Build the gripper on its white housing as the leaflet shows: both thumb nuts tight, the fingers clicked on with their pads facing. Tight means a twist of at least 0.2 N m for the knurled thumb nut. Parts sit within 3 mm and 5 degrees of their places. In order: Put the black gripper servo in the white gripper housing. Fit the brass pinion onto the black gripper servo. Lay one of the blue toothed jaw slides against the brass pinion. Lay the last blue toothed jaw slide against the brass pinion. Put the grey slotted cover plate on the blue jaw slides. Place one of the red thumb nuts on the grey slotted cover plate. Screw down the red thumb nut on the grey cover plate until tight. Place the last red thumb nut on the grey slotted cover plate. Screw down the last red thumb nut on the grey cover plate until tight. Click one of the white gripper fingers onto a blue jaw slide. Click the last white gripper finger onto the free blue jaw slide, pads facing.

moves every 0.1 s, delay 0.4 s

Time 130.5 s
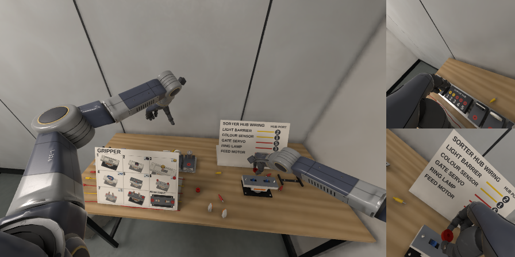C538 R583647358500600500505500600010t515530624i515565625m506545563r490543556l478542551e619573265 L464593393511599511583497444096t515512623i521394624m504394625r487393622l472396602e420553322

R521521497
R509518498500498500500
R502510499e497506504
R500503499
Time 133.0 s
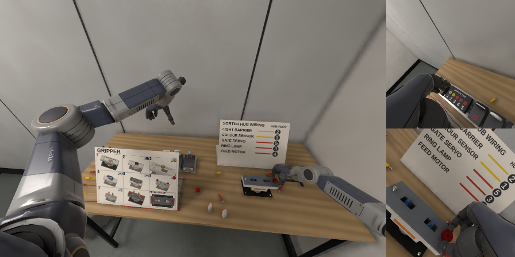C538 R607664356500600500492500600010t516530624i515565625m506545563r490543556l478542551e619585257 L464593393511599511583497444096t515512623i521394624m504394625r487393622l472396602e420552322

Rt500499500i500501500
Rt500498500i500502500
Rt500497500i500503500
Rt500496500i500504500
Rt500496500i500502500m500500501r500499501l500500501
Rm500499505r500498504l500498504
Rm500500506l500499503
Rm500500506r500499507l500499504
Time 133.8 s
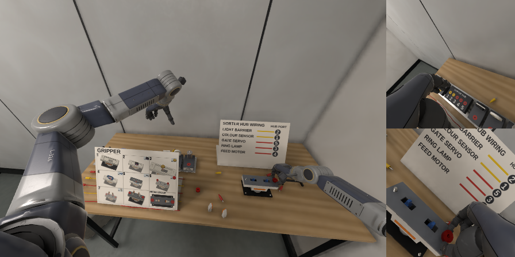C538 R607663356500600500492500600015t516527625i515568625m506545563r490543556l478542551e620585257 L464593393511599511583497444096t515512623i521394624m504394625r487393622l472396602e420552322

R498499499i500501500r500499505
R493499499r500499504l501498504
R487499499m500500502r500500502
R485499497m500500502r500500502l501499503
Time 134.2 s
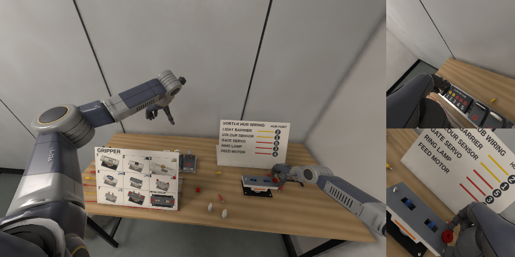C538 R607664356500600500492500600018t516524625i515570625m507545568r490541559l478541554e620585257 L464593393511599511583497444096t515512623i521394624m504394625r487393622l472396602e420552322

R486499493t500504500i500495500m500499504r500500502
R495500488t500505499i501496499m500499503r500500501e503495496
R504499486t500509498i501492498m500499499r500500498l500501499e504497492
R513499489t500501500i500499500m500500501r499500500l500500501e503501491
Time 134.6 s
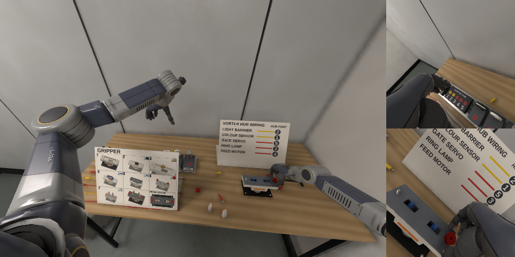C538 R603664356500600500492500600019t516524625i515571625m507545571r490540565l478539558e620584258 L464593393511599511583497444096t515512623i521394624m504394625r487393622l472396602e420552322

R519500495t500504499i500496500m500500499r500500499l501500500
R524500500t500505499i500495499m500500497r500500497l500500498
R531500504m500500497r500500497l501500497
R532501509t500505499i498495499m500500497r500500497
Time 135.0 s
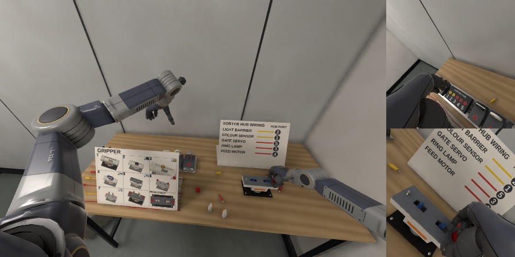C538 R603664352500600500492500600009t516530624i516565624m507544573r490540565l479539558e622583254 L464593393511599511583497444096t515512623i521394624m504394625r487393622l472396602e420552322

R532500514t499494501i495505501m500500504r500500502l500500502
R529500518t499493502i494510503r500501503
R525500517i494511502l500500502
R491501510i498501500r500500502l500500501e496494514
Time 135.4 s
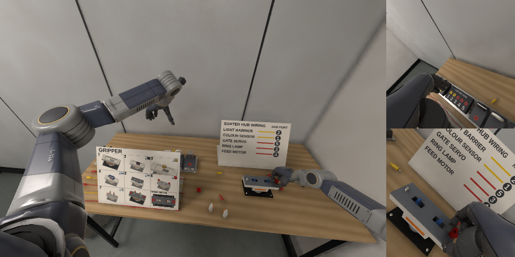C537 R607664353497600499489500599001t516535623i519559624m507544570r490540563l479539557e623587255 L464593394512599511583497444096t515512623i521394624m504394625r487393622l472396602e423553322

R477497503i500499499
R471496497i500498500l500500501
R471497493t504501500
R478498490t509506499i500499500
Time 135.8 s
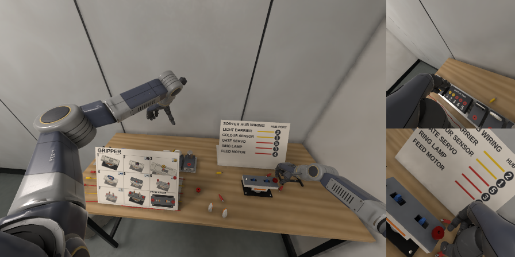C538 R611665359499600500492500600012t515528625i514568626m507544574r490541565l479539559e617586260 L464593394511599511583497444096t515512623i521394624m504394625r487393622l472396602e420553322

R491499486t506507499
R501500484t501502500e505496491
R507500484e505496489
R514499488t499499500e504500490
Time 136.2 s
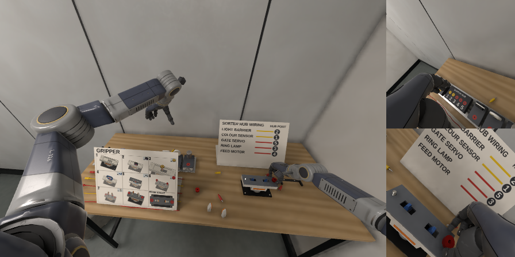C537 R601663358500600500491500600015t513525625i515566626m507544574r490540566l478539560e619583260 L463593393511599511583497444096t515512623i521394624m504394625r487393622l472396602e420552322

R520499494
R525499500
R531500504i499498499
R531500509
